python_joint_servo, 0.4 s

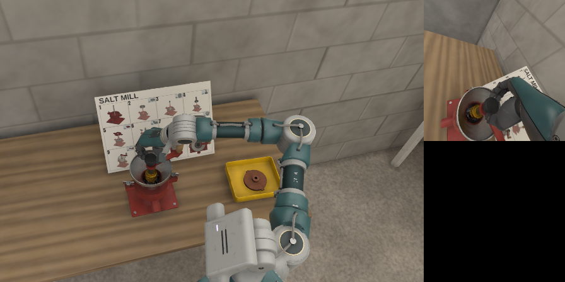R joints 97 52 -93 108 75 -59 35, 570 -106 1011, -1 0 -100, 89 45 0, 31, tips 15 23 124, 24 69 125, 6 69 125, -10 42 56, -22 42 51. Torso joints 677. Base. Camera -87 302 2153, 42 -43 -80, -61 -78 10
arm.servo_j([1.687, 0.899, -1.626, 1.881, 1.302, -1.031, 0.609])
arm.gripper.move(0.031)
arm.move_thumb(0.015, 0.023, 0.124)
arm.move_index(0.024, 0.069, 0.125)
arm.move_middle(0.006, 0.069, 0.125)
arm.move_ring(-0.010, 0.042, 0.056)
arm.move_little(-0.022, 0.042, 0.051)
torso.move(0.677)
base.move(0.000, 0.000, 0.000)

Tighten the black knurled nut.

arm.servo_j([1.703, 0.702, -1.640, 1.911, 1.027, -1.563, 1.591])
arm.gripper.move(0.016)
arm.move_thumb(0.018, 0.042, 0.119)
arm.move_index(0.022, 0.058, 0.123)
arm.move_middle(0.005, 0.059, 0.121)
arm.move_ring(-0.011, 0.043, 0.056)
